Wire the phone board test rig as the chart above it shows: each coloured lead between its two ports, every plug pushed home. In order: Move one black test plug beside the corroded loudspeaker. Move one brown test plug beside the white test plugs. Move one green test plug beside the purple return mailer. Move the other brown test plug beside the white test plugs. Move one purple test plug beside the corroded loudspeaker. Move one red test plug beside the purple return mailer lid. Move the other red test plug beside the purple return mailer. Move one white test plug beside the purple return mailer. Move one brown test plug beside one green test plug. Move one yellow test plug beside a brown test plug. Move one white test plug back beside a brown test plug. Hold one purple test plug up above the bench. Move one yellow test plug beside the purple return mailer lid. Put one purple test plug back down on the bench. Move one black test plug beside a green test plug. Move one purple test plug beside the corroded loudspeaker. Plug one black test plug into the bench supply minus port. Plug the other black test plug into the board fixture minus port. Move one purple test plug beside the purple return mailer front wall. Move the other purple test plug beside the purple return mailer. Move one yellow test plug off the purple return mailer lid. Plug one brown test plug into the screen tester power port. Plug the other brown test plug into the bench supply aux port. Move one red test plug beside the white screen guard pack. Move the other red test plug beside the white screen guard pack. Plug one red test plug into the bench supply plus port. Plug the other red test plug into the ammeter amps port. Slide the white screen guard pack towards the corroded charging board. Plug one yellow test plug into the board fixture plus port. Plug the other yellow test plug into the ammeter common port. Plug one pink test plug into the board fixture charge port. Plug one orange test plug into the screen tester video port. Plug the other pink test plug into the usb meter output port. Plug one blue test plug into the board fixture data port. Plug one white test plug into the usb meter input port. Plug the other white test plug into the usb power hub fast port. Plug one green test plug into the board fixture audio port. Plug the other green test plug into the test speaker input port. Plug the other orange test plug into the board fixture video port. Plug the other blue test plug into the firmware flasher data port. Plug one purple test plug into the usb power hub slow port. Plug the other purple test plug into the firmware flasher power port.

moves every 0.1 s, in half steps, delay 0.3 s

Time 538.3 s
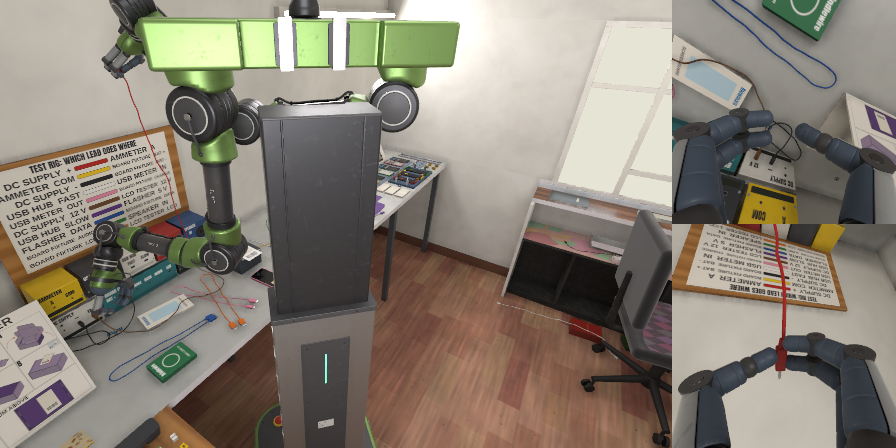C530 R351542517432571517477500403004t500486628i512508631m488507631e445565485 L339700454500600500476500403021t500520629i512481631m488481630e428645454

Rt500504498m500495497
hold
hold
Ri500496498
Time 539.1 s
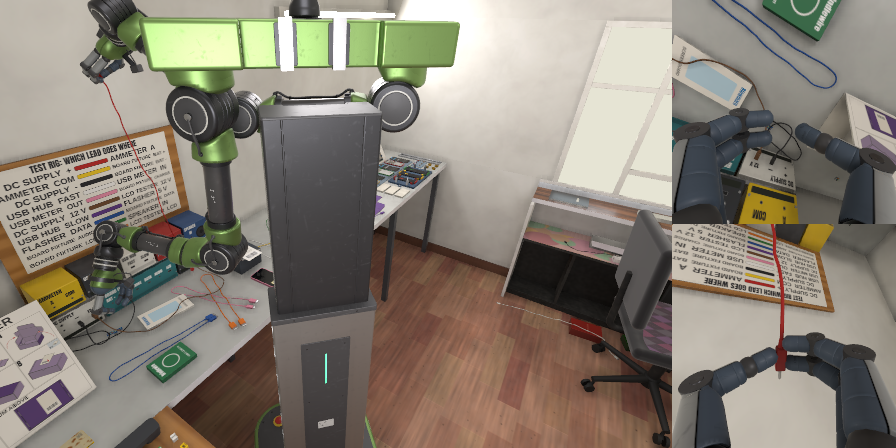C530 R342544508431571512482500402004t500485628i512507631m488507631e444560481 L339700454500600500476500403021t500520629i512481631m488481630e428645454

hold
hold
hold
hold
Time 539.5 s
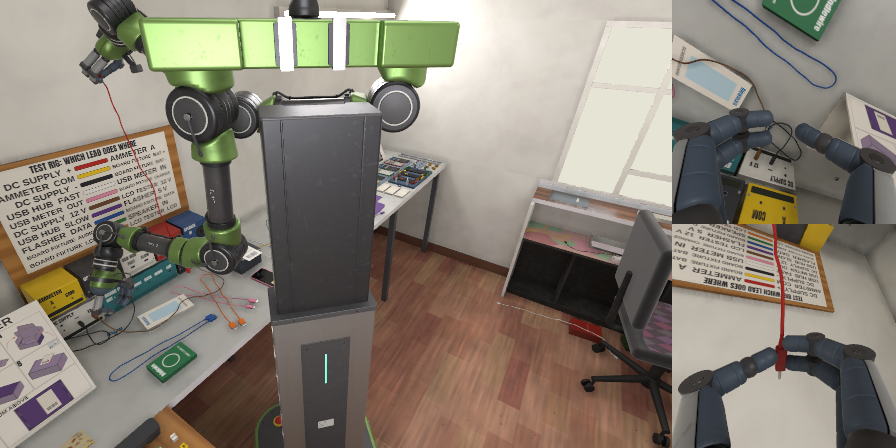C530 R341544508431571512482500402004t500485628i512507631m488507631e444560481 L339700454500600500476500403021t500520629i512481631m488481630e428645454

hold
hold
hold
hold
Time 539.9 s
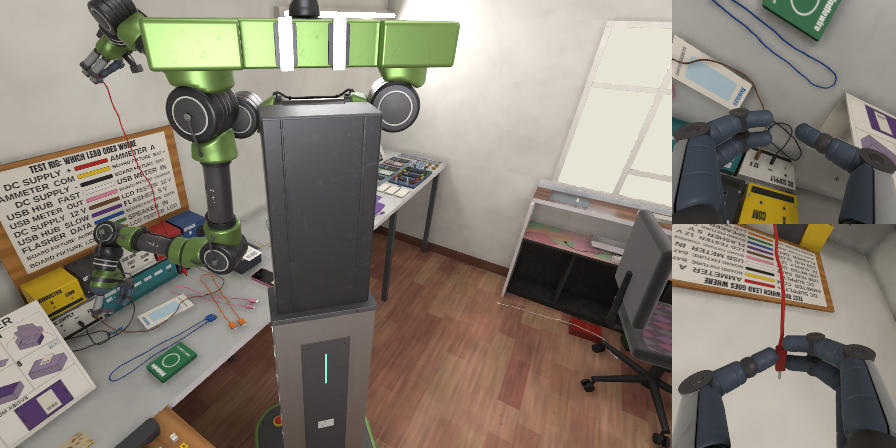C530 R342544508431571512482500402004t500485628i512507631m488507631e444560481 L339700454500600500476500403021t500520629i512481631m488481630e428645454

hold
hold
hold
hold
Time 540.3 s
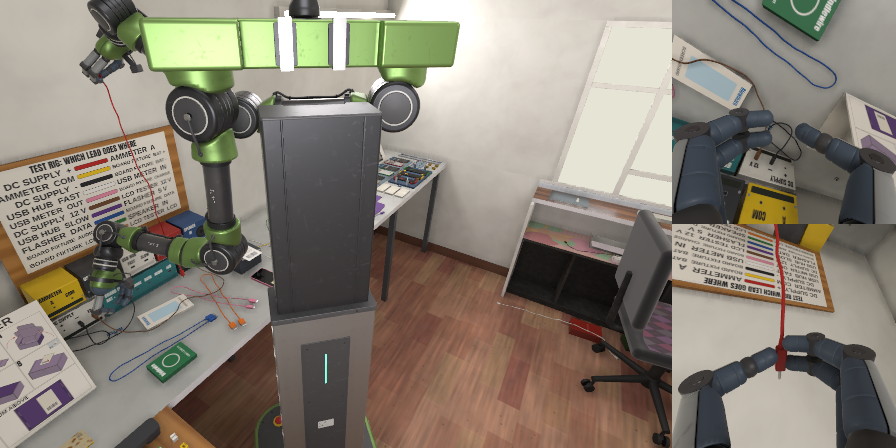C530 R342544508431571512482500402004t500485628i512507631m488507631e444560481 L339700454500600500476500403021t500520629i512481631m488481630e428645454

hold
hold
hold
hold
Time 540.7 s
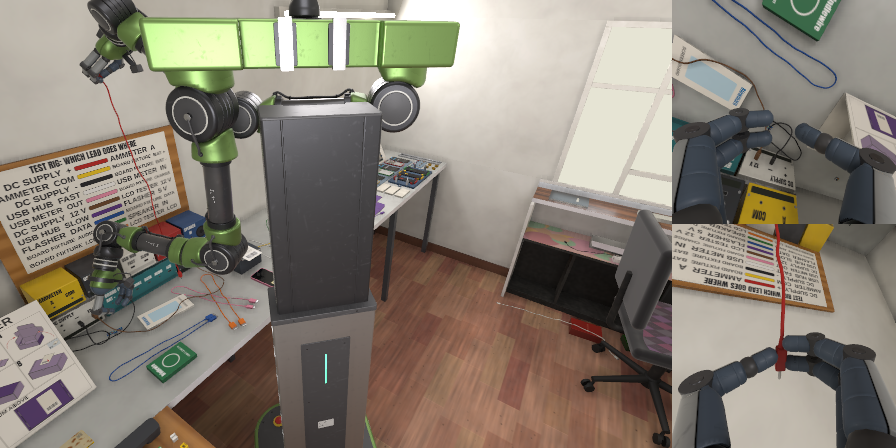C530 R342544508431571512482500402004t500485628i512507631m488507631e444560481 L339700454500600500476500403021t500520629i512481631m488481630e428645454

hold
hold
hold
hold
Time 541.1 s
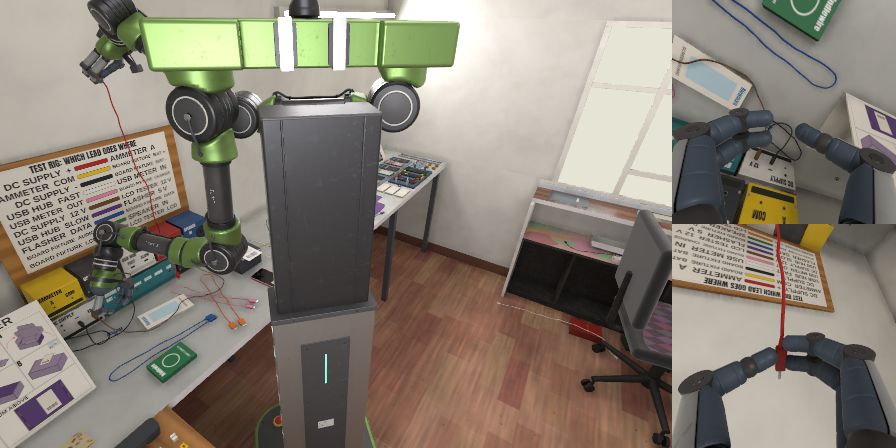C530 R342544508431571512482500402004t500485628i512507631m488507631e444560481 L339700454500600500476500403021t500520629i512481631m488481630e428645454

hold
hold
hold
hold
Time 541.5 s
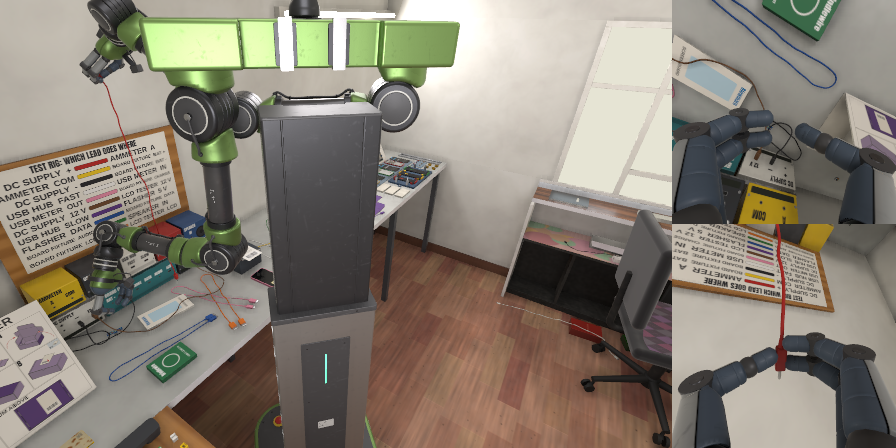C530 R342544508431571512482500402004t500485628i512507631m488507631e444560481 L339700454500600500476500403021t500520629i512481631m488481630e428645454

hold
hold
hold
hold
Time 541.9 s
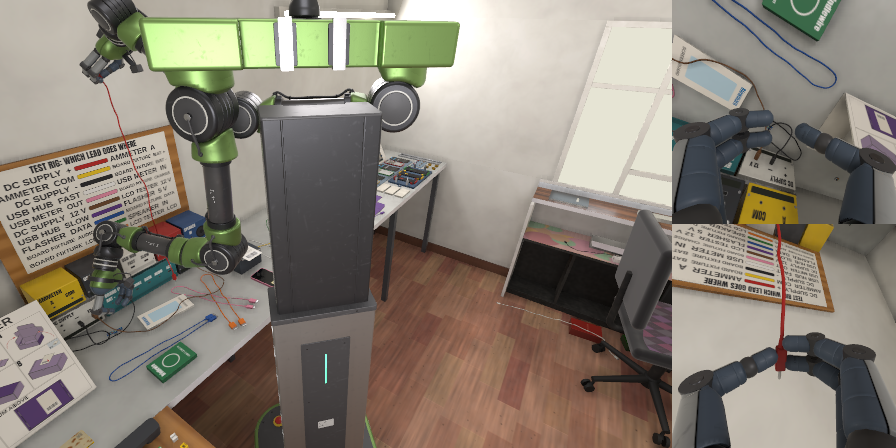C530 R342544508431571512482500402004t500485628i512507631m488507631e444560481 L339700454500600500476500403021t500520629i512481631m488481630e428645454

hold
hold
hold
hold
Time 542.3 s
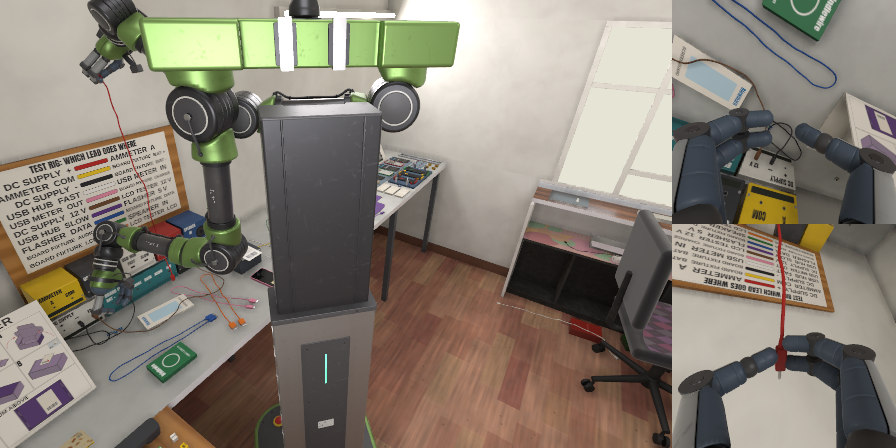C530 R342544508431571512482500402004t500485628i512507631m488507631e444560481 L339700454500600500476500403021t500520629i512481631m488481630e428645454

hold
hold
hold
hold
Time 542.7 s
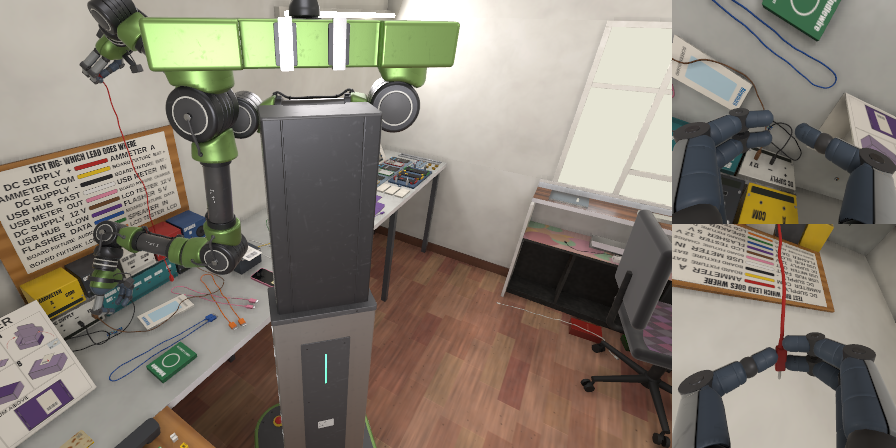C530 R342544508431571512482500402004t500485628i512507631m488507631e444560481 L339700454500600500476500403021t500520629i512481631m488481630e428645454

hold
hold
hold
hold
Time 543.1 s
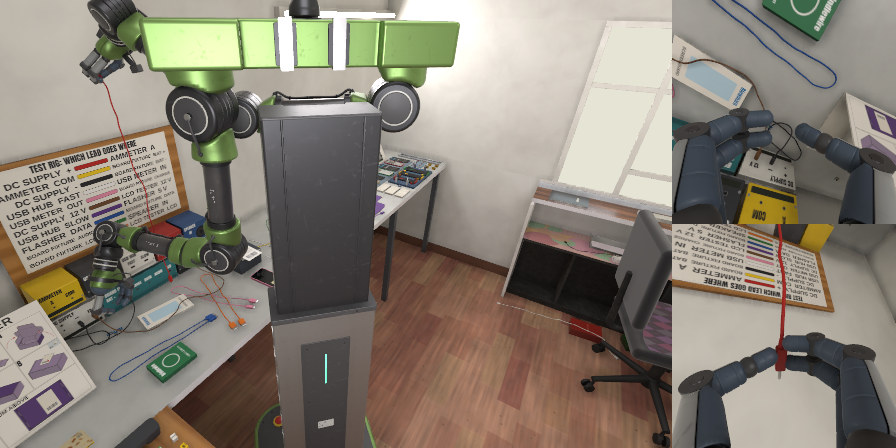C530 R342544508431571512482500402004t500485628i512507631m488507631e444560481 L339700454500600500476500403021t500520629i512481631m488481630e428645454

hold
hold
hold
hold
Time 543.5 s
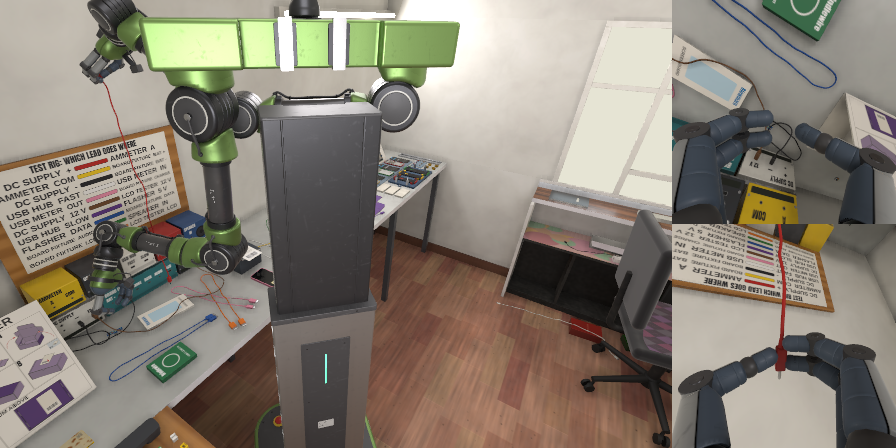C530 R342544508431571512482500402004t500485628i512507631m488507631e444560481 L339700454500600500476500403021t500520629i512481631m488481630e428645454

hold
hold
hold
hold
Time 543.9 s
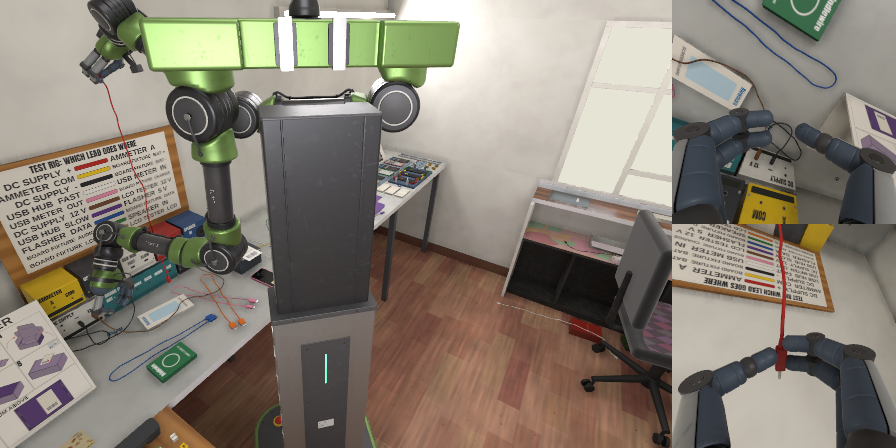C530 R342544508431571512482500402004t500485628i512507631m488507631e444560481 L339700454500600500476500403021t500520629i512481631m488481630e428645454

hold
hold
hold
hold
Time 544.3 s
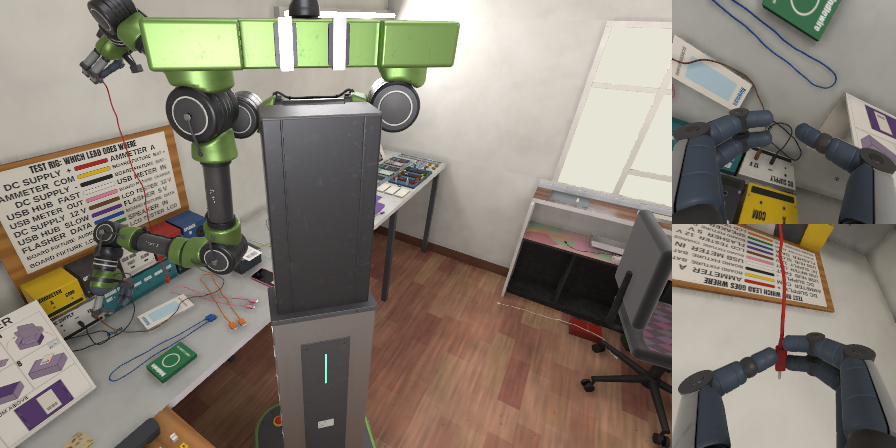C530 R342544508431571512482500402004t500485628i512507631m488507631e444560481 L339700454500600500476500403021t500520629i512481631m488481630e428645454

hold
hold
hold
hold
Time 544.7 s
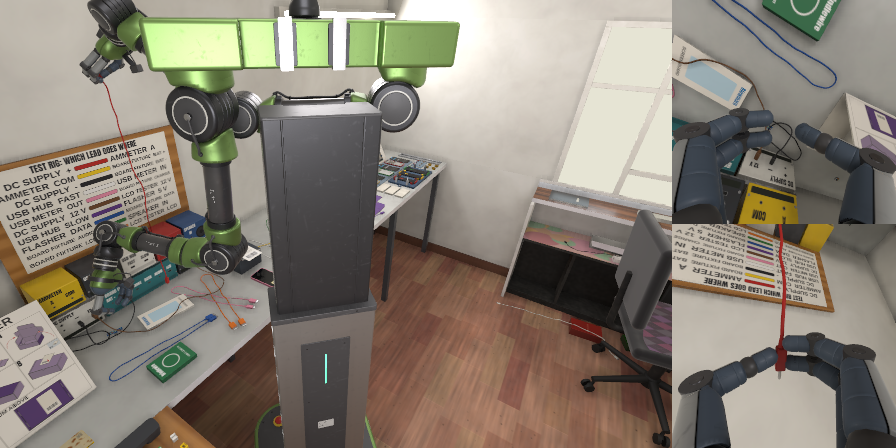C530 R342544508431571512482500402004t500485628i512507631m488507631e444560481 L339700454500600500476500403021t500520629i512481631m488481630e428645454

hold
hold
hold
hold
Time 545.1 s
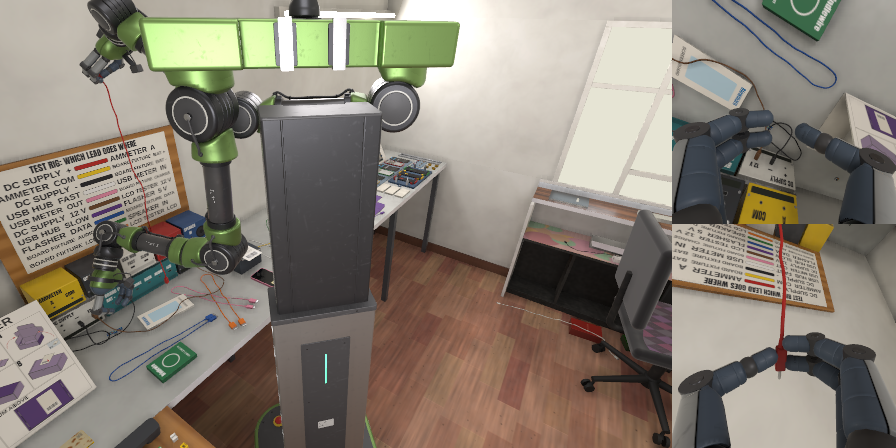C530 R342544508431571512482500402004t500485628i512507631m488507631e444560481 L339700454500600500476500403021t500520629i512481631m488481630e428645454

hold
hold
hold
hold
